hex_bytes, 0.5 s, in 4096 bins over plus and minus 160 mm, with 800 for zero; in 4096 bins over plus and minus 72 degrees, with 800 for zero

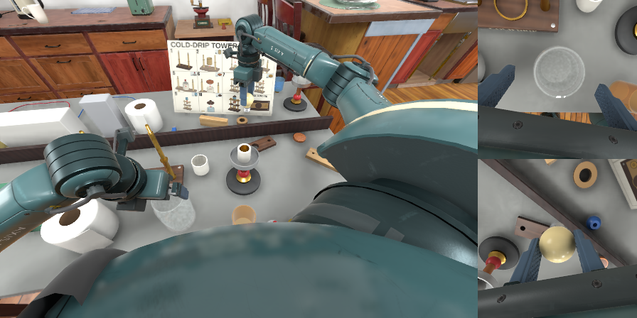R 30 351 580, 1 100 1, 48 -1 88, 44. L -184 365 200, 0 94 33, 100 1 -2, 110. Base. Head -38 50. Camera 540, 0 77 64, 100 0 0

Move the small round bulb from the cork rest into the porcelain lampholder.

6F35C66DE8008005CBA06800800800800800800012800800800800800
